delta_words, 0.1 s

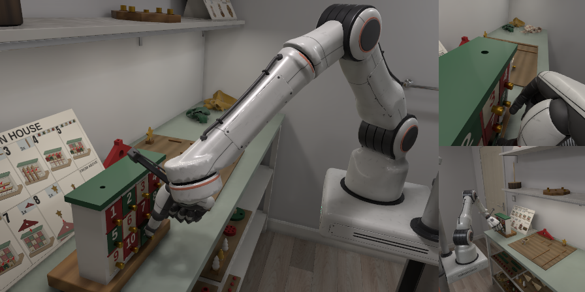R -110 480 675, -44 88 16, 34 0 94, 33, tips 21 29 177, 21 104 178, 9 62 105, -14 57 94, -31 56 83. Base. Camera 1427, 3 38 92, 100 -7 0

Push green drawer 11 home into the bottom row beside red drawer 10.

R left 9 away 4 tipaway 0 close 1t500500500i500499500m500500500r500500500l500500500
